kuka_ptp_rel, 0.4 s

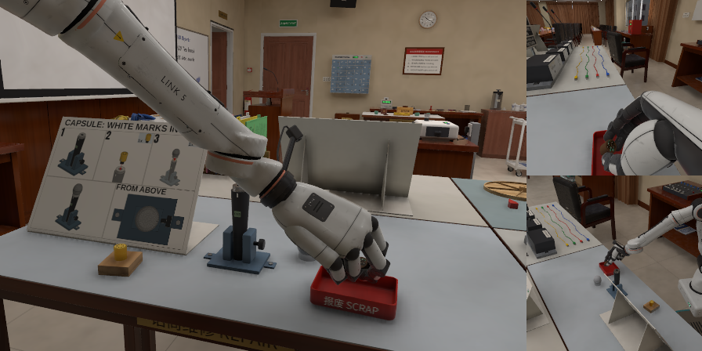R joints 12 10 120 -84 42 143, 640 -245 64, 57 -8 -82, -12 -99 1, 14, tips 20 47 176, 34 85 178, 8 80 177, -15 61 79, -31 59 72. Torso joints 344. Camera 40 -477 364, 78 58 -23, 60 -80 3

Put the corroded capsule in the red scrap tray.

PTP_REL {A1 -0.07, A2 2.12, A3 0.78, A4 -3.73, A5 -0.76, A6 5.10}
GRIP(0.6)
SET_thumb({thumb_x 1.3, thumb_y 0.5, thumb_z -0.1})
SET_index({index_x 0.0, index_y -1.2, index_z -0.8})
SET_middle({middle_x 0.1, middle_y 2.0, middle_z 1.0})
